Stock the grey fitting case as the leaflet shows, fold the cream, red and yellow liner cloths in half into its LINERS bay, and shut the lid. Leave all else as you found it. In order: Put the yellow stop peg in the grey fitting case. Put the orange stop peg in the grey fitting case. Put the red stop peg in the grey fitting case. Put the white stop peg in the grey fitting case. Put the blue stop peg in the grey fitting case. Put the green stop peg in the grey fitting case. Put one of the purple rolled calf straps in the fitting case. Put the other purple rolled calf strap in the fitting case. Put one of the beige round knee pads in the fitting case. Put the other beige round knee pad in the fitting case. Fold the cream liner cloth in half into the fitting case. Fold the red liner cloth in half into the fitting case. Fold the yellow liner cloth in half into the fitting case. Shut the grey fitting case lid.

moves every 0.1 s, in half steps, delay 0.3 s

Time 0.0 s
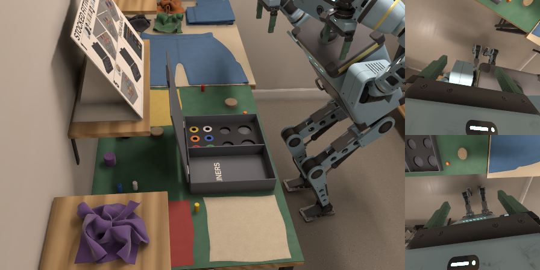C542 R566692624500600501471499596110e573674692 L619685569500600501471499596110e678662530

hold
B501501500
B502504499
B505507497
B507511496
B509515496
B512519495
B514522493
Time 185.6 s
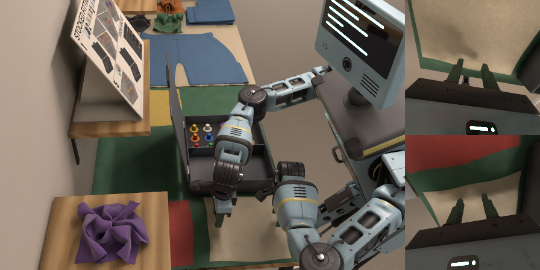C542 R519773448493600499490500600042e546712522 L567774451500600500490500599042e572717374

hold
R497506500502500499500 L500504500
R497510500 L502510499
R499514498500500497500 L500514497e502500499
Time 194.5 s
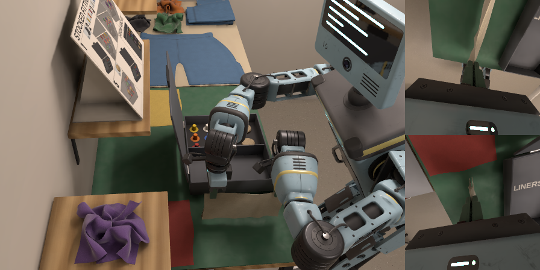C542 R514747452497600499490500600002e545699523 L563747455500600500490500600002e568701379

R499500514 L497500515
R495500528 L494500531
R492500538 L492500538
R494502539 L494500539
R493502542 L495500544
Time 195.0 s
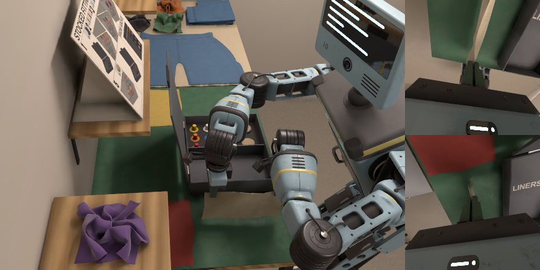C542 R514747453496600500490500600002e545699525 L563747457500600500490500600002e567701380

R493502545 L493502548
R493500550 L491502552
R491502555 L492502556
R491502557 L492502559e481490558
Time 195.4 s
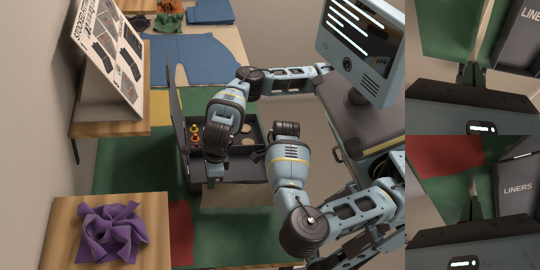C542 R512747462496600499490500600002e542699533 L561747466500600500490500600002e562701389

R492504559 L492502562
R493504558 L492502562
R493506558 L493506560
R494506555 L495508556
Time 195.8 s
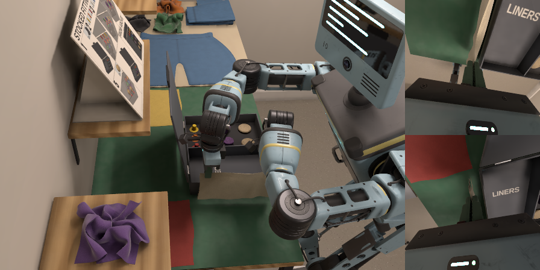C542 R510747475497600499490500600002e541699545 L559748478500600499490501600002e557700401

R494512552 L495510554
R496516548 L496516548
R496520542 L497520544
R497522537 L496522539
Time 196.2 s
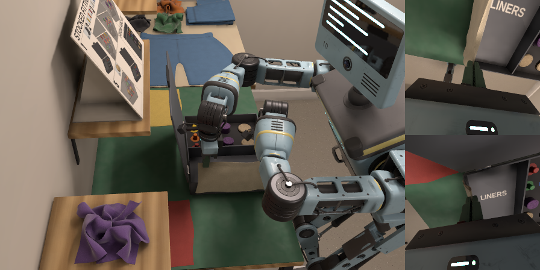C542 R508749487497600499490501600002e541701557 L558749492500600499490501600002e554700414

R497522534 L497522534
R497520531 L497520531
R498518525 L498518525
R499512514 L499512514
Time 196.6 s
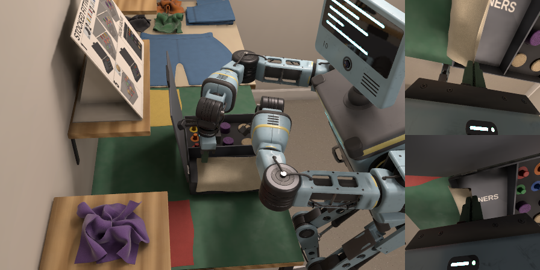C542 R508753496497600499490500600002e542703566 L557753501500600499490501600002e553702424

L499504506
R500500500
hold
hold
